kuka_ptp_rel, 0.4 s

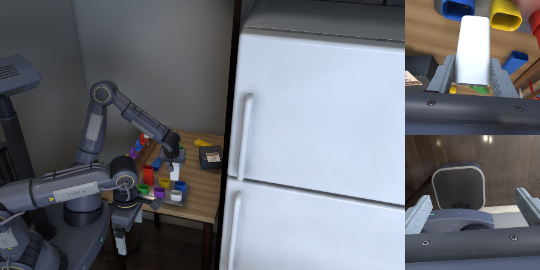R joints -10 14 19 79 -22 97 28, 418 -156 332, 0 0 -100, 0 -100 0, 110. L joints 10 12 -3 110 -53 62 -68, 376 425 136, -5 44 -90, -99 -11 0, 45. Torso joints 495. Base. Camera 743 -785 1114, -17 82 -54, 98 22 3

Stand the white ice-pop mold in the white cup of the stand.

L: PTP_REL {A1 -13.12, A2 9.92, A3 3.79, A4 3.58, A5 -12.00, A6 11.73, A7 20.48}
L: GRIP(40.5)
